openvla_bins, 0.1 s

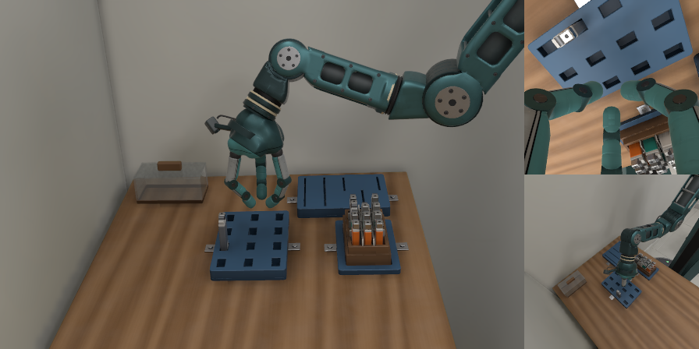R -2 39 1231, 7 90 43, 89 -25 38, 22, tips 0 -19 152, 17 10 152, -17 10 152. Base. Camera 686, -6 -90 -44

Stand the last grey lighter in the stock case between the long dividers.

112 131 127 128 128 128 37 128 128 128 128 128 128 128 128 128 128 128 128
